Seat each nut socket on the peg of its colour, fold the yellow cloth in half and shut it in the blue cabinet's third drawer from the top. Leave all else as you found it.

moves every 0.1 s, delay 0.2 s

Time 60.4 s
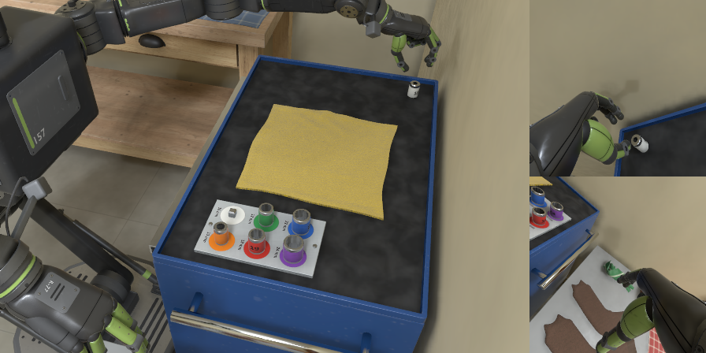C544 R448654333500600500597500474096t515488623i524605624m506606625r490540566l479539560e356637325 L589658503533594501406533497036t515479624i524428626m506428625r490460566l478461559e478629527

hold
hold
hold
hold
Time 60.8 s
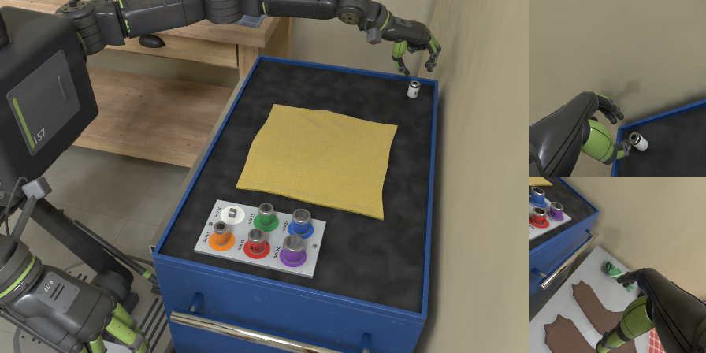C544 R448653333500600500597500474096t515488623i524605624m506606625r490540566l479539560e356637325 L590659503534594501406534497036t515479624i524428626m506428625r490460566l478461559e478630527

L498500500
L498500499
hold
hold
hold
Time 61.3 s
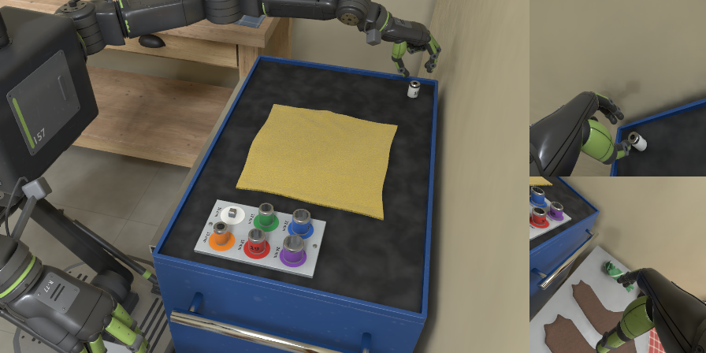C544 R448653333500600500597500474096t515488623i524605624m506606625r490540566l479539560e356637325 L590660502534594501406534497036t515479624i524428626m506428625r490460566l478461559e478630527

L498511499e501502500
L498524498t500496501i500506500m500504501e499508502
L499527499e499511501
L499522500t500495500i500506500m500505500
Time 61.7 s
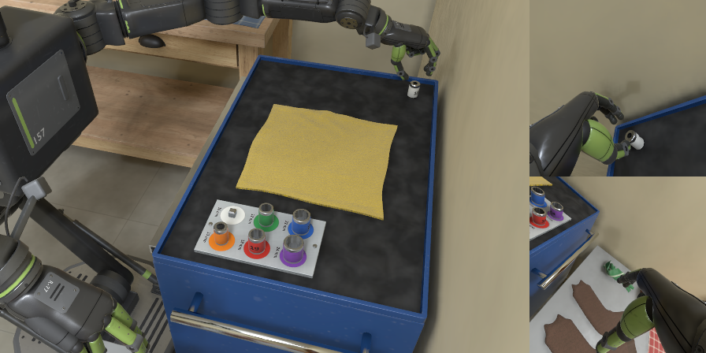C544 R448653333500600500597500474096t515488623i524605624m506606625r490540566l479539560e356636325 L589665502534594501406534497034t515478624i524429626m506429625r490460566l478461559e478631528

L498512501t500494500i500506500m500506500
L498503501t500494500i500506500m500506500
Lt500495500i500507500m500506500
L499499500t500501499i500501499m500506499
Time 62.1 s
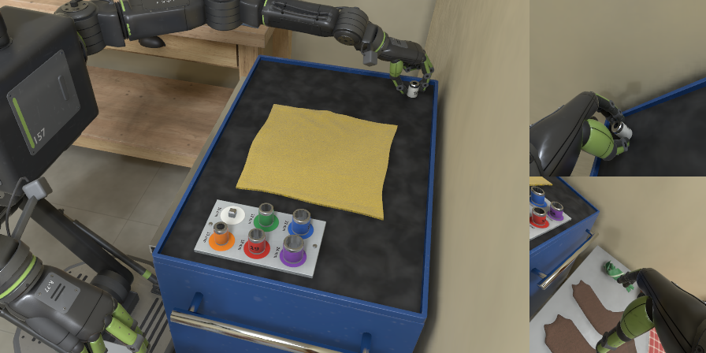C544 R448653333500600500597500474096t515488623i524605624m506606625r490540566l479539560e356636325 L589671502534594501406534497020t515472625i524437626m506437626r490460566l478461559e478634529

Lt500494499i499505499m500502499
Lt501485496i499507498m500504498r500499498l501499499
Lt502481495i499509497m500505497r500500497l501499497
Lt502483495i498509497r500500497
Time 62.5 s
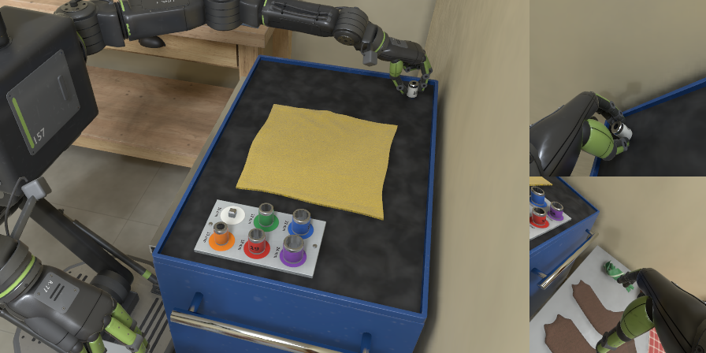C544 R448653333500600500597500474096t515488623i524605624m506606625r490540566l479539560e356636325 L589671502534594501406534497018t515472625i524438626m506439625r490460565l479461559e478634528

L499498501i498509497m499507497r500500497l501500498
L499495501r500500497l500500498
L499485501m500506498r500500497l500500498
L498473500
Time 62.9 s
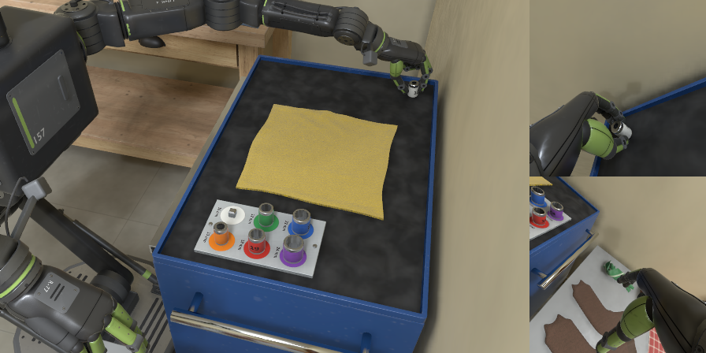C544 R448654333500600500597500474096t515488623i524605624m506606625r490540566l479539560e356636325 L589670502534594501406534497015t515470624i524439626m506440625r491460561l479460555e478634528

L495461496r500499497l500499498
L489458491500502500500
L476470479501505501500
L465487469501506502500i498509497r499499498l500499498e492489520
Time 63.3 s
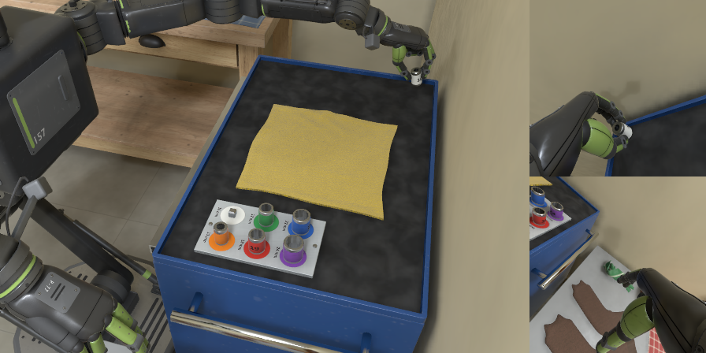C544 R448653333500600500597500474096t515488623i524605624m506606625r490540566l479539560e356636325 L586655499534594500406534499015t515469624i525439626m506440625r491459558l479459553e477628529

L460497464500507503500t502485496i498510497e491490519
L459499463500508503500t502483495i498511497m500507498r499499499
L459500463501508503500t502481494i497512496m499507497r500498499
L459499463501508503500t503480493m499508496
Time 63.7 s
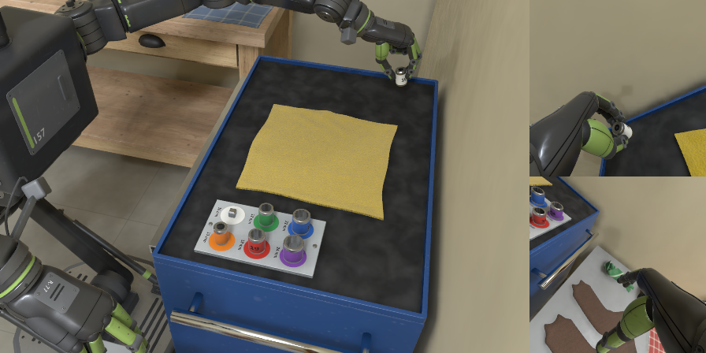C544 R448654333500600500597500474096t515488623i524605624m506606625r490540566l479539560e356637325 L571653485531595498405531508014t515469624i525439626m506440625r490458556l478458551e474624537

L459499462500508504500
L459499462500508504500m500507497
L459500462500508503500e501492495
L459499462500507503500e501492494
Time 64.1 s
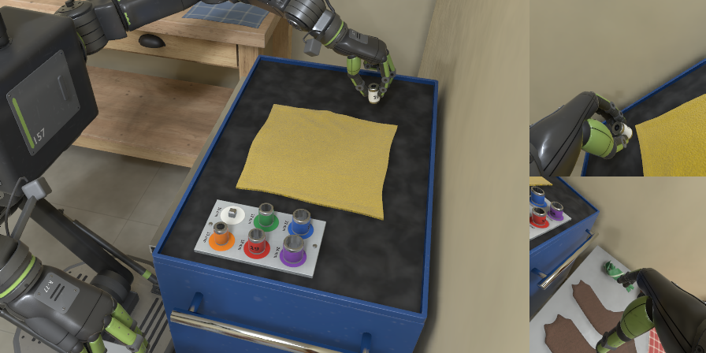C544 R448653333500600500597500474096t515488623i524605624m506606625r490540566l479539560e356637325 L554653469527596496406527520014t515469624i524439626m506440625r490457556l478458551e473623539

L459499463501507503500e503494490
L459499463501508503500e504495487
L459499463501508503500e504494486
L459498463500508503500e505494482
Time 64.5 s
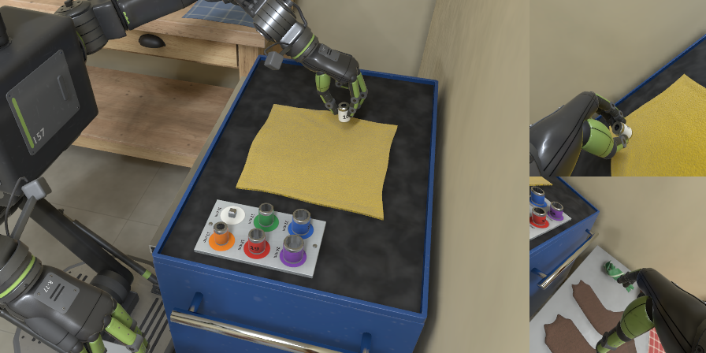C544 R448654333500600500597500474096t515488623i524605624m506606625r490540566l479539560e356637325 L536654453523597495408524530014t515469624i524439626m506440625r490457556l478458551e474620535

L459498463500508503500e505493480
L460499463501508503500
L460499463501508503500
L459499464500507503500
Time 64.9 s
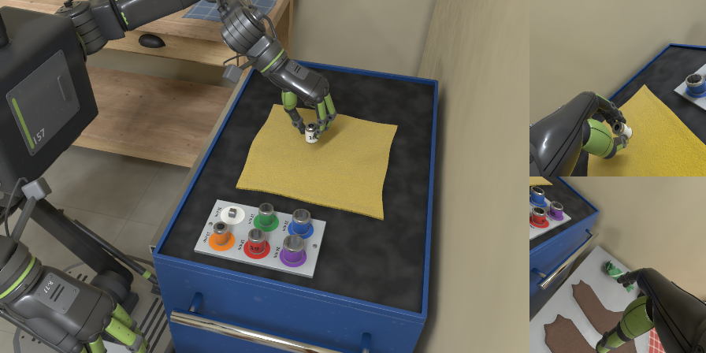C544 R448653333500600500597500474096t515488623i524605624m506606625r490540566l479539560e356637325 L517653435518598494411519542014t515469624i524439626m506440625r490457556l478458551e476617527

L459498464500507503500e503492471
L459498464501508503500e502491469
L460499464501508503500t502481494i498513495e501492467
L462500465500507503500
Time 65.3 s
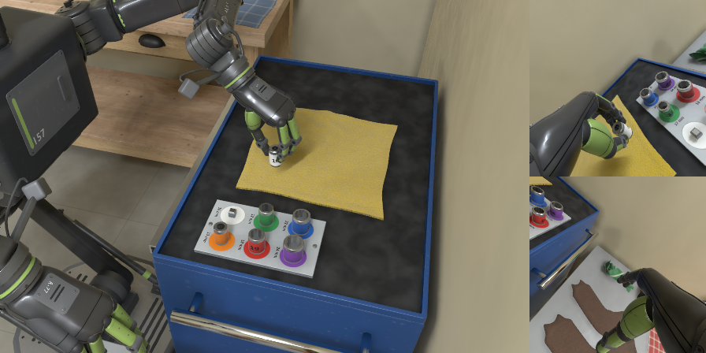C544 R448654333500600500597500474096t515488623i524605624m506606625r490540566l479539560e356637325 L501653421514599493415515551014t515469624i524439626m506440625r490457556l478458551e477614515

L467506471500506502500
L475514478500505502500
L486520489
L495521498
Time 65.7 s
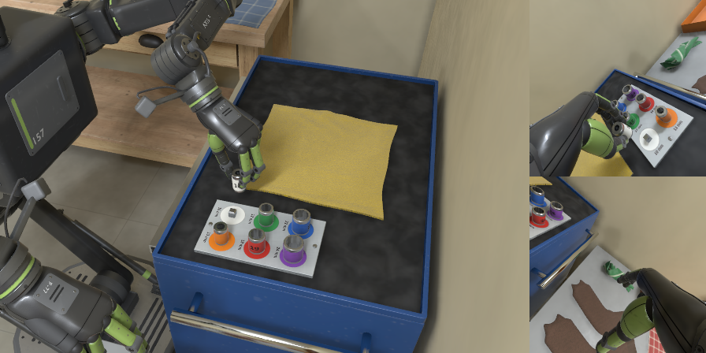C544 R448654333500600500597500474096t515488623i524605624m506606625r490540566l479539560e357637324 L487657408510599493420512559014t515469624i525440626m506440625r490457556l478458551e478614503

L499514502
hold
hold
hold
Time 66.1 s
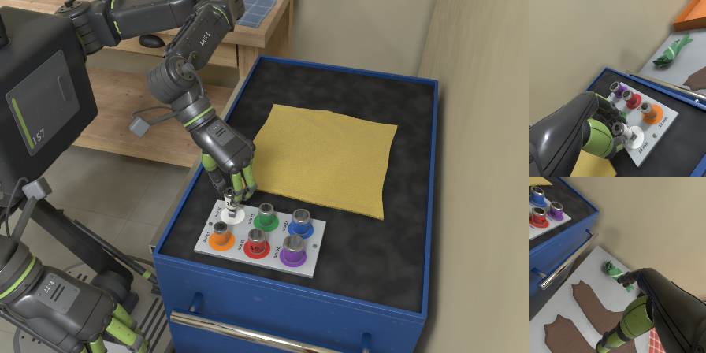C544 R448653333500600500597500474096t515488623i524605624m506606625r490540566l479539560e357637325 L486663407509599493420512559014t515469624i525440626m506440625r490457556l478458551e478617502

hold
hold
L500499502
hold
L500498502
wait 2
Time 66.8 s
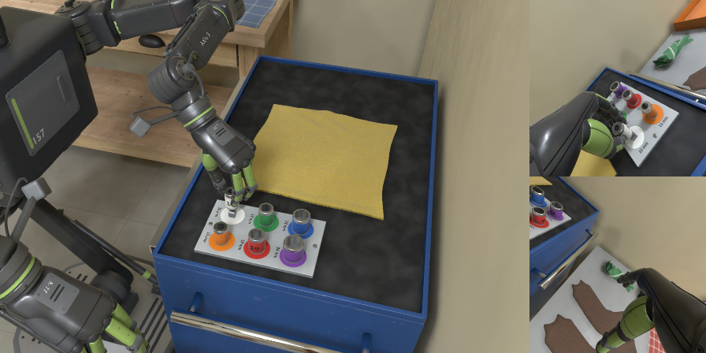C544 R448654333500600500597500474096t515488623i524605624m506606625r490540566l479539560e357637324 L486663407509599493420512559014t514469624i525440626m506440625r490457556l478458551e479617502

L500502501501503501500
L500504501502505503500
L499507502501504503500
L499510502e501504500
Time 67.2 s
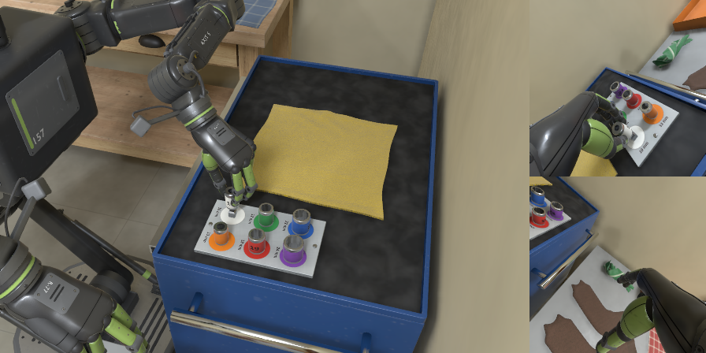C544 R448654333500600500597500474096t515488623i524605624m506606625r490540566l479539560e357637324 L486664407508599494422510561014t514469624i525440626m506440625r490457556l478458551e479618502

L499511502e501504500
L499509501t503480493e501504499
hold
L499501502
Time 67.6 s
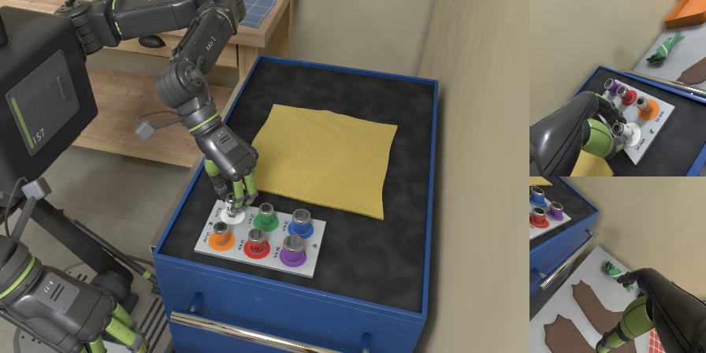C544 R448654333500600500597500474096t515488623i524605624m506606625r490540566l479539560e356636324 L486668407506600494423508563014t515469624i525440626m506440625r490457556l478458551e479620502

hold
hold
Lt502490498i498507498m500503499
L500498502t500501500i500501500m500501500
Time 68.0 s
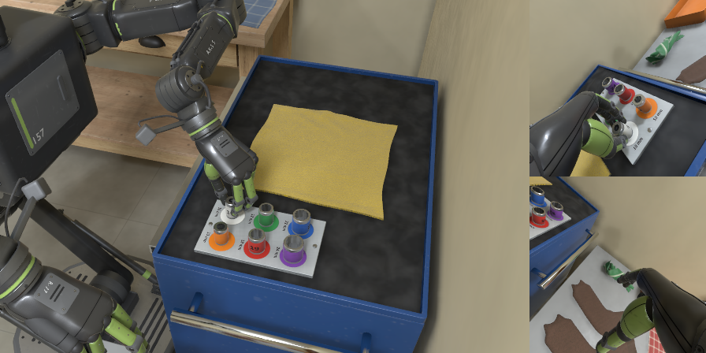C544 R448654333500600500597500474096t515488623i524605624m506606625r490540566l479539560e356636325 L486669407506600494423508563014t515469624i525439626m506440625r490457556l478458551e479620502

Lt500502500i500498500m500498500
L499496502t500504500i500496500m500496500
L499487502t500505500i500493500m500493500r500501502l500501501
R500499503t500505501i500493501m500494500 L500476503t500501500i499498500m500497500l500502504
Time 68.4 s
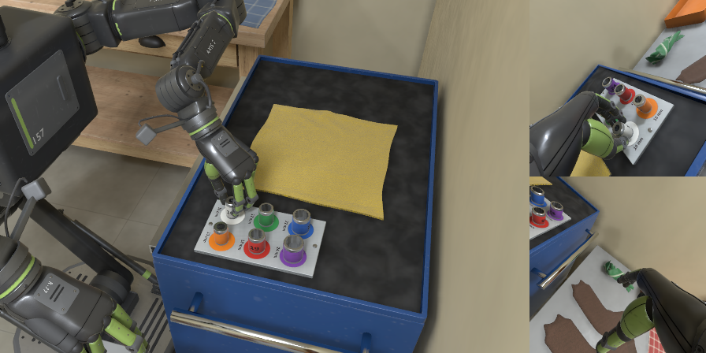C544 R448654333500600500597500474096t515488623i524605624m506606625r490540566l479539560e356636325 L486668407506600494423508563021t515472624i525435626m506437625r490457556l478458551e479620503

R505499512t500512501i500485501m500488500 L503470510500499500500t500506500i499493499m500492500r500502506l500501503
R510499524t500512501i500486501m500488500 L506469521500498500500t500505500r500501504
R517498537t500513500i500489500m500488500 L511479536501497501500l501502503e497491531
R522498546t500512500i500489500m500488500 L515491547501495501500i500499500r500500502l501502503e496496540
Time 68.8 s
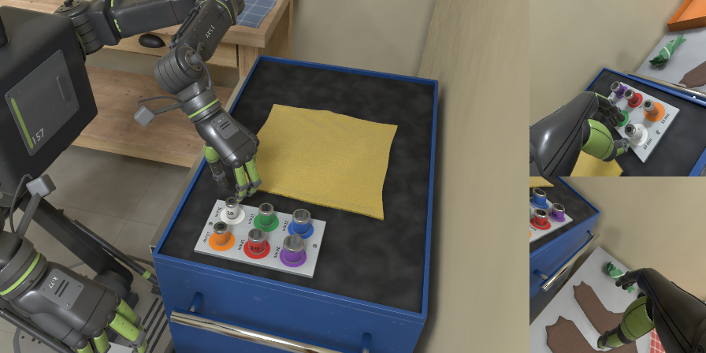C544 R451654339500600500597500474077t515500624i524590626m506594625r490540566l479539560e360637324 L488656413506600494422508562035t515478624i524428625m506428625r490459561l478460555e478615507

R524498551t500512500i500490500m500488500 L517497552501494502500l501501503e495502544
R524498552500499500500t500512500i500489500m500488500 L516497552501495502500r500500502e493505544
R523498551t500511500i500495500m500488500 L515497551501495501500r500500502l500500501e490505543
R523499551t500508500i500494500m500495500 L515497550501495501500r500500502l500500501e487504543
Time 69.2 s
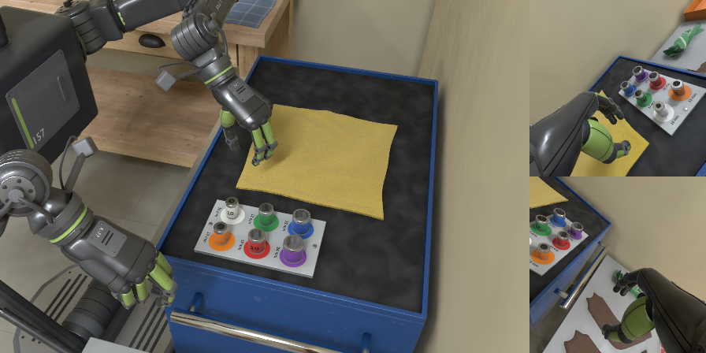C544 R460653358500600500597500474051t515513624i524578626m506580625r490540566l479539560e379638325 L495655432504600496418506556036t515479624i524428625m506428625r490459563l479462558e476615525

R523499551t500502500m500496500 L515497551501495501500
R524498552t500499500i500498500m500499500 L516497552501495501500m501500500r500501501l500499501
R524499552t500504499i500497499m500496499r500500499l500500499 L516497552501495502500r500501501
R524498551t500499500i500499500m500499500l500500499 L516497551501494502500
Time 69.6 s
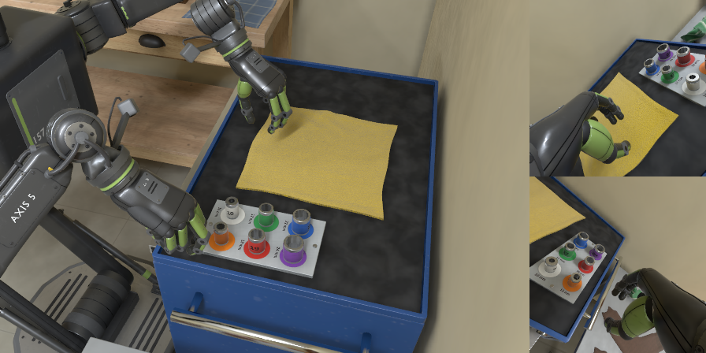C544 R470653379500600500597500475038t515519624i524573626m506573625r490540566l479539560e402638333 L502654454503600497413504550036t515479624i524428625m506428625r490459565l479461559e470618544

R524498551500499500500t500504500i500498500m500498500 L516497550501494501500
R523499551t500500501i500501500m500501500l500500501e538485533 L515497550501495501500
R523499551r500500501e532479532 L515497548501495501500
R523498550t500499500e531484536 L513497545501495501500
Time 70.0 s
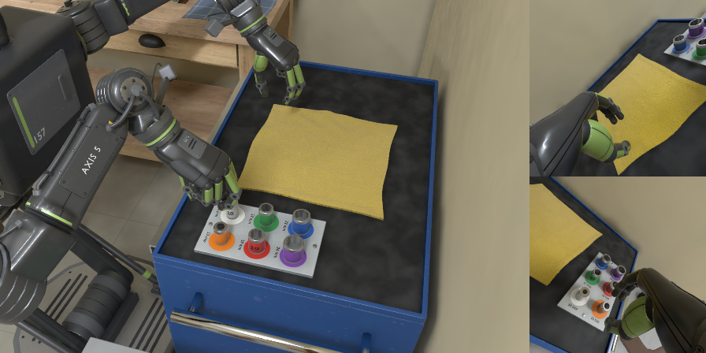C544 R482653404499600499597501475034t515522625i524571625m506571625r490540566l479539559e421634346 L510653478501600498409501542036t515479624i524428625m507428625r490460566l478461559e461623558

R522498548e530491540 L510497536501496501500
R521499545501499499500e525491539 L507498526501497500500
R516499536e517489531 L504498513
R511498525e510487522
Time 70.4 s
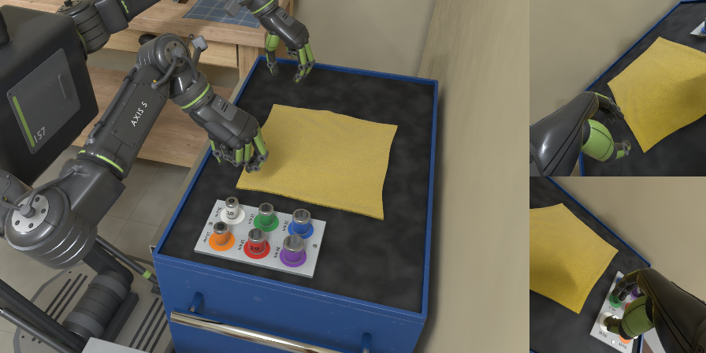C544 R491653423499600499597500476036t515521625i524572625m506572625r490540566l478539560e434628363 L514653492500600499407500537036t515479624i524428625m507428625r490460566l478461559e454625565

R505498512e505491512
Re501496503
hold
hold
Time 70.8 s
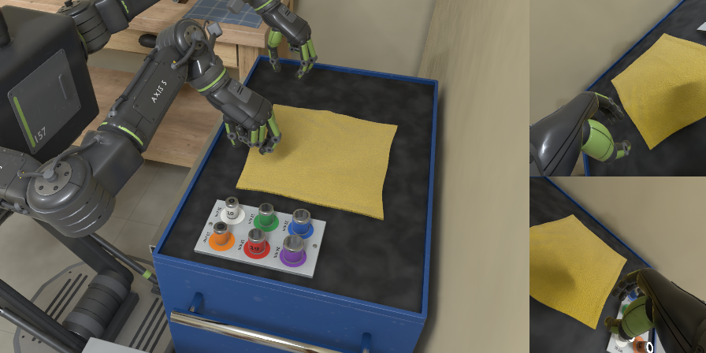C544 R495653429500600500597500476036t515521624i524572625m506572625r490540567l478539560e436624368 L515653492500600499407500537036t515479624i524428625m507428625r490460566l478461559e454625565

R499499500
hold
L498499499
L498499498
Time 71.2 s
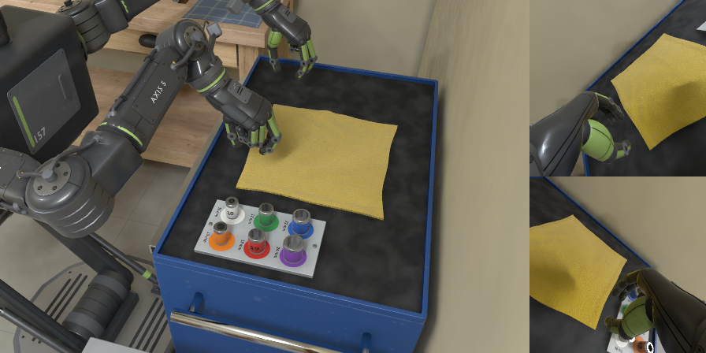C544 R495653430500600500597500476036t515521624i524572625m506572625r490540567l478539560e436624368 L515653492500600499407500537036t515479624i524428625m507428625r490460566l478461559e454625566

hold
hold
L498498499
hold
R504501499 L503501497
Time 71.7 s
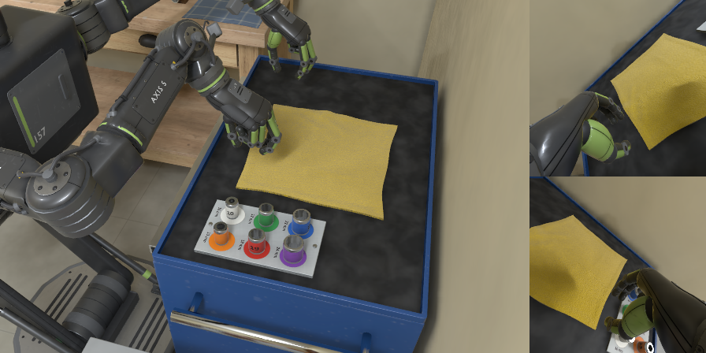C544 R495653430500600500597500476036t515521624i524572625m506572625r490540567l478539560e436624368 L515653492500600499407500537036t515479624i524428625m507428625r490460566l478461559e454625565

R513506497 L512506492
R525512495 L522511487
R535517493 L531515483501499500500e519498480
R540520492500499500500 L536518481e521498476
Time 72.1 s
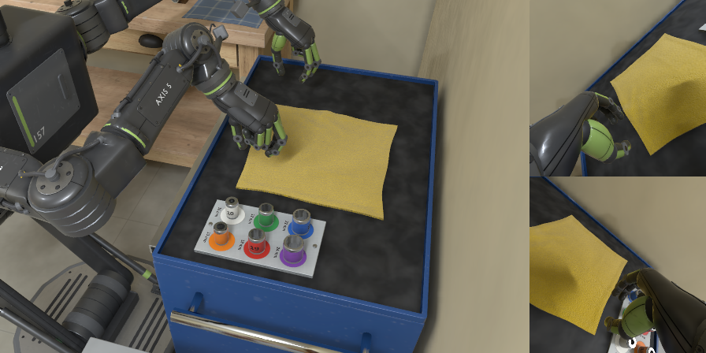C544 R501656429500600500597500476036t515521624i524572625m506572625r490540567l478539560e437626370 L520655489500600499407500537036t515479624i524428625m507428625r490460566l478461559e458625562

R541520491 L537518480e522501473
R537519492 L533518482e519504475
R531519494 L527517485500499499500
R522518496 L519516490
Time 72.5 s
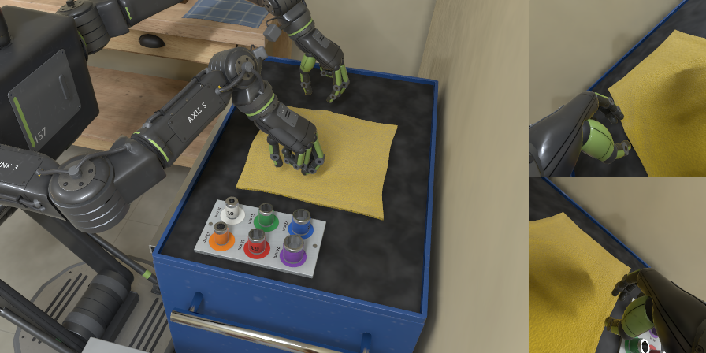C544 R518664425499600500597501477036t515521624i524572625m506572625r490540567l478539560e440630377 L535664481499600500407499536036t515479624i524428625m507428625r490460566l478461559e467625551

R513516497 L510515494
R505515498 L503515497
R501516499 L500515498
R499512499 L499511499
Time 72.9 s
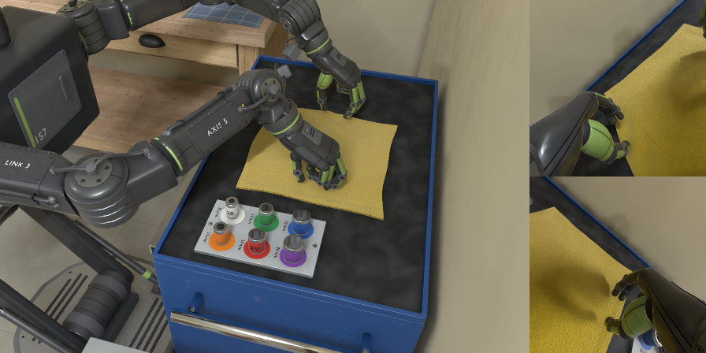C544 R526672425499600500597501477036t515521624i524572625m506572625r490540567l478539560e442634381 L541671478500600500407499536036t515479624i524428625m507428625r490460566l478461559e470628546

L499505499
hold
R499501499 Lt501499500
hold
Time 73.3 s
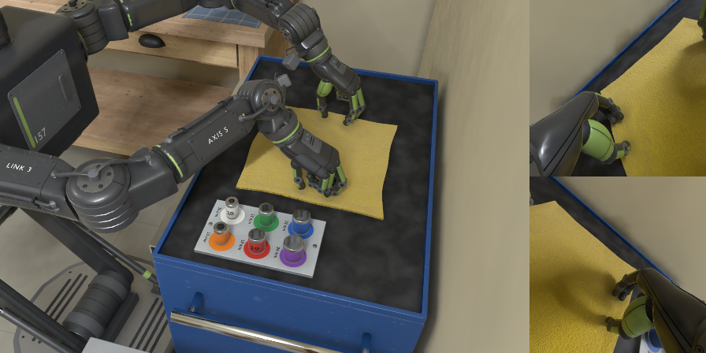C544 R526675424500600500597500477036t515521624i524572625m506572625r490540567l478539560e442636381 L542674478500600500407500536036t515479624i524428625m507428625r490460566l478461559e470629547

Rt500505500i500496500m500496500 Lt500495500i500504500m500504500
hold
Rt500505500i500496500m500496500 Lt500495500i500504500m500504500
Rt500505500i500496500m500496500 L498501500t500495500i500504500m500504500
Rt500505500i500496500m500496500 Lt500495500i500504500m500504500
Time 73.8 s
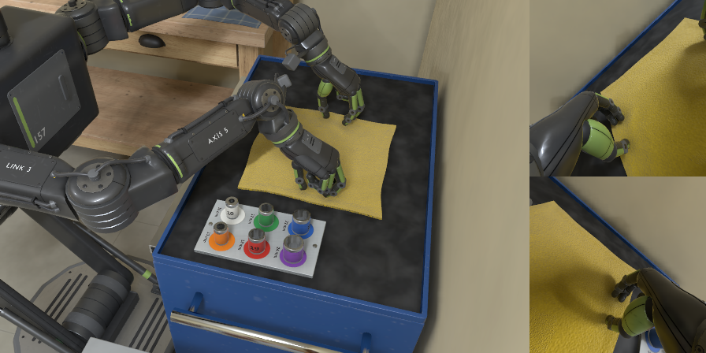C544 R526675424500600500597500477027t515526625i524568625m506568625r490540567l478539560e442636381 L542674478500600500407500536027t515475625i524432625m507432625r490460566l478461559e470629546

Rt500505500i500495500m500496500 Lt500495500i500504500m500504500
Rt500505500i500495500m500496500 Lt500495500i500504501m500504501
Rt500505500i500495500m500496501 Lt500495500i500504501m500504501
Rt500505500i500495500m500496501 Lt500495500i500506500m500505500
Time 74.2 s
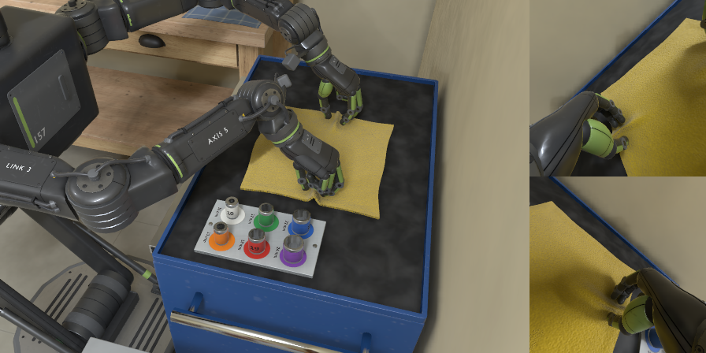C544 R526675424500600500597500477017t515531625i524563625m506563625r490540567l478539560e442636381 L542674478500600500407500536017t515469625i524437626m507437625r490460566l478461559e470629546

Rt500506500i500495500m500495500 Lt500495500i500507500m500506500
Rt500506500i500495500m500494500 Lt500494500i500507500m500506500
Rt500506500i500495500m500495500 Lt500494500i499507500m500505500
Rt500507500i500495500m500495500 Lt500493499i499508499m499506500
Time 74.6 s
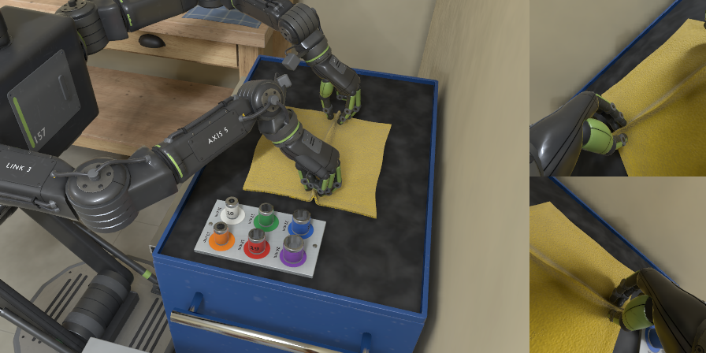C544 R526675424500600500597500477006t515536625i524557626m506558626r490540567l478539560e442636381 L542674478500600500407501536007t515465625i524444626m507443626r490460566l478461559e470629547

Rt500508499i500494499m500494499 Lt500491499i500508498m499506500
Rt500504499i500493499m500493499 Lt500493499m500507499
Ri499493499m500497499 Li499503499m500503499
Rt500506498i499497499m500497498 Lt502479493i496509496m499509495r500500499l501500499
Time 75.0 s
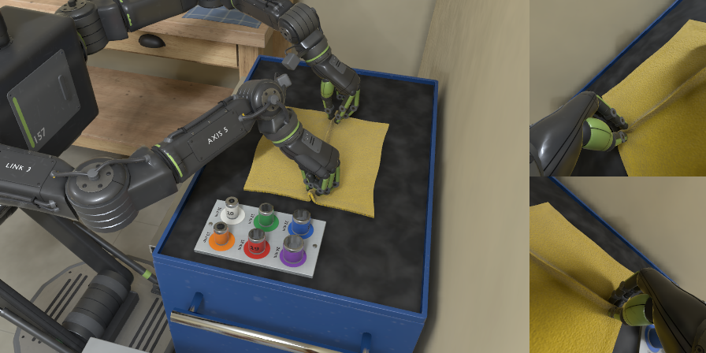C544 R526675424500600500597500477002t515536626i525553626m507554627r490540567l478539560e442636381 L542673478501600500407501536001t515464626i525450626m507447627r490460566l478461559e470629546

Rt501521493i497493497m499491495r500501498l500500498 Lt503466485i494515493m498515491r500500497l501500497
Rt503533486i496487494m498485492r500500497l501500497 Lt505459479i493520491m498519489
Rt505542479i495483491m498481489r500500497 Lr500500497l501500497
Rr500500497l501501497 Li491518491r500500497
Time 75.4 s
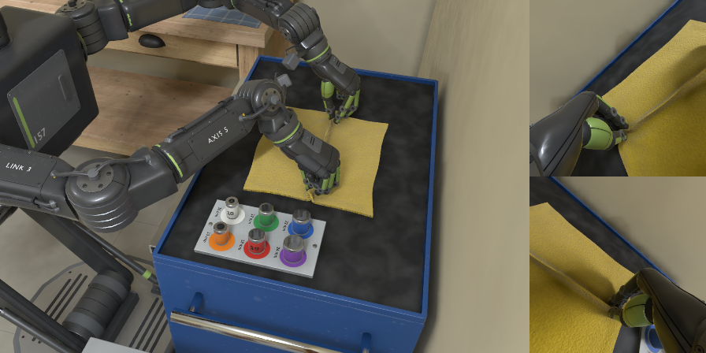C544 R526675425500600500597500477000t515537626i524550625m503550624r490540564l479539558e442636381 L542674478500600500407500536000t516462626i526451625m506449626r490460563l479461557e470629546

Rm502486491r500500497 Lr500500497l500500498
R499498499m500485491r500500497l500500498 L499499501r500500497l500500498
R499492499r500500497l500500498 L499493501i492519491r500500497l500500498
R499483499l500500498 L499484500l500499498
